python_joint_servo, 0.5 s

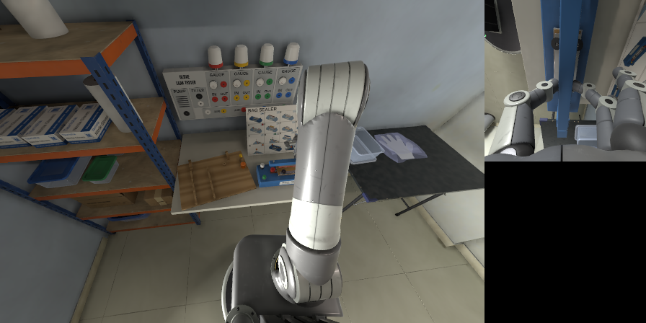R joints -7 30 -26 108 4 53 -50, 563 -125 1000, 0 0 -100, 99 13 0, 18, tips 0 -22 174, 30 94 177, 0 20 177, -30 99 175. Torso joints 821. Base. Camera 15 158 1684, 61 1 -79, 2 -100 0
arm.servo_j([-0.123, 0.527, -0.451, 1.884, 0.064, 0.931, -0.872])
arm.gripper.move(0.018)
arm.move_thumb(0.000, -0.022, 0.174)
arm.move_index(0.030, 0.094, 0.177)
arm.move_middle(0.000, 0.020, 0.177)
arm.move_ring(-0.030, 0.099, 0.175)
torso.move(0.821)
base.move(0.000, 0.000, 0.000)

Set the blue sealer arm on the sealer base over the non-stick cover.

arm.servo_j([-0.111, 0.533, -0.438, 1.897, 0.091, 0.901, -0.880])
arm.gripper.move(0.004)
arm.move_thumb(0.000, 0.012, 0.156)
arm.move_middle(0.000, -0.031, 0.144)
